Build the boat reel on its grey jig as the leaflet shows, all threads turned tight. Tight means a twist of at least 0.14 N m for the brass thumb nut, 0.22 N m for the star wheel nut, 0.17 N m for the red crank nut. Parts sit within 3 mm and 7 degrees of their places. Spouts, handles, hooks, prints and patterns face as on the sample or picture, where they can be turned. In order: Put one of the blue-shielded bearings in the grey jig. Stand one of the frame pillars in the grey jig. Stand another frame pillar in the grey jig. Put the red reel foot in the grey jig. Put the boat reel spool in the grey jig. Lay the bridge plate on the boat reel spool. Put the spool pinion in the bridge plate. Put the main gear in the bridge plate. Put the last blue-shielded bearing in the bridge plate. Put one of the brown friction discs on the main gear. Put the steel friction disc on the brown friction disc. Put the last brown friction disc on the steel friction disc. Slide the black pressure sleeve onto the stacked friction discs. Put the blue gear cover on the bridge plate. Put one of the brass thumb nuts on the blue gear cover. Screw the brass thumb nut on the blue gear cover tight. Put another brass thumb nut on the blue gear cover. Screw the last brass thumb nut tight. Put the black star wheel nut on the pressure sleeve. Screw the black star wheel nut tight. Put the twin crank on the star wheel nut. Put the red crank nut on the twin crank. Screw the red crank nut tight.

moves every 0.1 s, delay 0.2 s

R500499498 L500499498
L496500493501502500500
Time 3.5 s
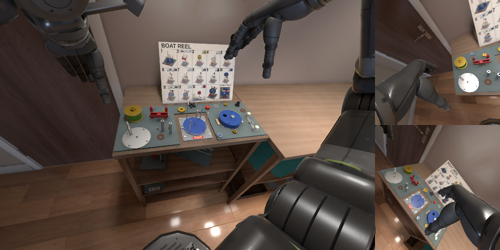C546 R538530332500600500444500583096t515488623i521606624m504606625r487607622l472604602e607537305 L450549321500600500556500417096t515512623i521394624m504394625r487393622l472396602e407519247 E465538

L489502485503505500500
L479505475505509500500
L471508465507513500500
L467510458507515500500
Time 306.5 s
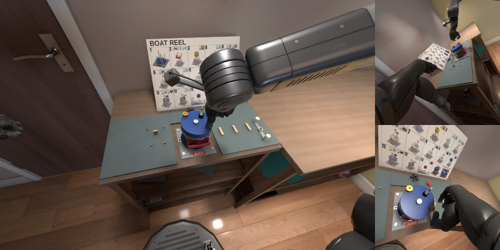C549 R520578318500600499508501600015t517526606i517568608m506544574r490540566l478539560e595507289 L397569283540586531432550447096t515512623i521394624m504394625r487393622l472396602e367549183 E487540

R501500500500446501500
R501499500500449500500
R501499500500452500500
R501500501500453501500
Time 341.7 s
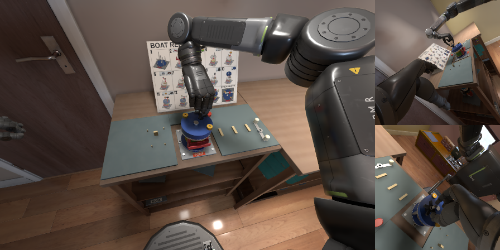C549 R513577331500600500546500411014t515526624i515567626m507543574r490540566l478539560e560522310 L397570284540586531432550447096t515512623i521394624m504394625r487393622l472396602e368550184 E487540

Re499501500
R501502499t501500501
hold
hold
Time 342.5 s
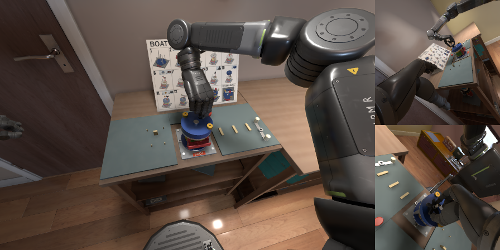C549 R513580331500600501538500408014t514526625i515567626m507543574r490540566l478539560e562523310 L398569284540586531431550447096t515512623i521394624m504394625r487393622l472396602e368549183 E487540

R502500502500561501500t501506499e548511494
R502499501500563501500i501493498e557519492
R503499501499563500500t502511497i502486497m500500497r500500498l501500498
R503499501500564500500t503517494i503481494r500500497
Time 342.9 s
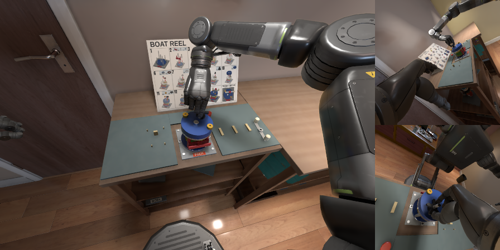C549 R513580332500600501460501409009t513531625i515566626m507543574r490540566l478539560e578526307 L398569283540586531432550447096t515512623i521394624m504394625r487393622l472396602e368549183 E487540

R503498500500564500500t503517494m500500497l501500497
R503498499501563501500t503517494m500500497r500500497e546490469
R503498499501560501500m500500497r500500497l501500497e537481467
R503498499501557501500m500500497
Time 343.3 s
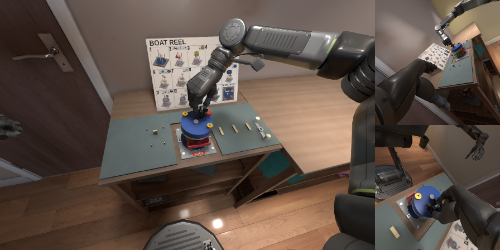C549 R514580333501600500405501469005t513533624i516562625m507543570r490540562l479539557e597526298 L397569283540586531431550447096t515512623i521394624m504394625r487393622l472396602e367549183 E487540

R502498498500551501500m500500497r500500497l500500498e511466472
R501498498500546501500t504516495m500500497l500500498
R501498498501542500500m500500497r499501497l500500498
R501498498501539500500
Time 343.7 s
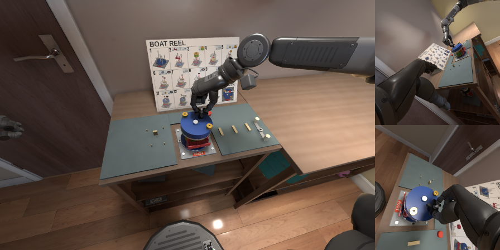C549 R514580333500600499407500538005t513533624i516562625m507543567r491540559l479539554e602515287 L397569284540586531431550447096t515512623i521394624m504394625r487393622l472396602e367549183 E487540

R501498497501536500500t505516495m500501498l500501498e473457482
R501499497501534500500e477471489
R501499498501533500500m500501498r500501499l500501499e483485498
R501499498500538499500e484495508
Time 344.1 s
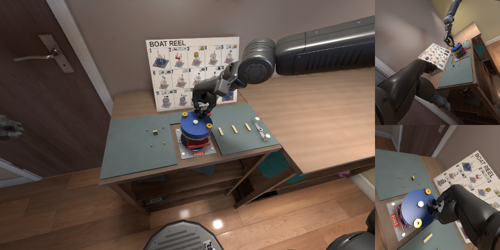C549 R515580333500600500436500577005t513533624i516562625m507544564r490541557l479540552e595499281 L397569284540586531431550447096t515512623i521394624m504394625r487393622l472396602e367549183 E487540

R500499497500546499500e481503517
R500499497500553499500t505517494r500502499l500501499e475510526
R500499497501558499500e468516534
R499498497501561499500e458513534
